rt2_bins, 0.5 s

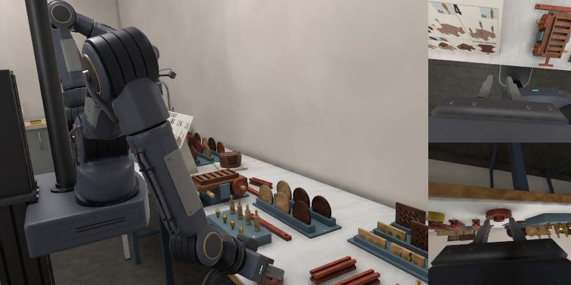R 315 -484 28, 77 24 -59, -30 95 0, 42. L 319 261 293, 0 0 -100, -1 -100 0, 30. Base. Camera -44 -1048 440, 41 89 -20, 90 -43 -8

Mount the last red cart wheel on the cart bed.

0 128 127 128 129 128 128 255 128 128 128 128 128 128 185 128 128 128
